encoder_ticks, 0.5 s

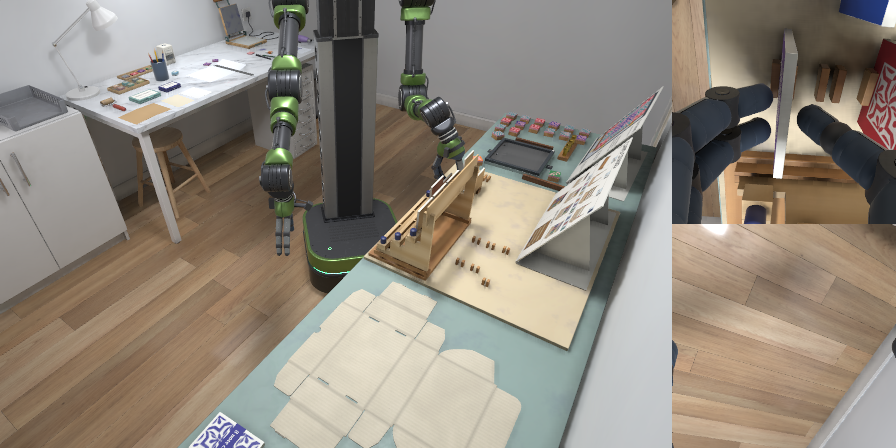R joints 10 54 21 2 -104 3, 691 -326 42, 19 -3 -98, 96 -22 19, 126, tips 0 -75 146, 12 74 147, -12 74 147. L joints -6 5 106 -30 -84 -133, 533 231 88, 1 0 -100, 70 71 0, 15, tips 0 17 146, 12 -15 146, -12 -15 147. Torso joints 603. Base. Camera 1759 -322 914, -78 11 -61, 16 99 -3
2163,2658,2289,2070,869,2078,126,0,-75,146,12,74,147,-12,74,147,1983,2102,3259,1705,1095,534,15,0,17,146,12,-15,146,-12,-15,147,603,0,0,2048

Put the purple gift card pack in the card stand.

2163,2658,2289,2070,869,2078,126,0,-75,146,12,74,147,-12,74,147,1983,2102,3260,1705,1094,534,0,0,7,146,12,-6,147,-12,-4,147,603,0,0,2048
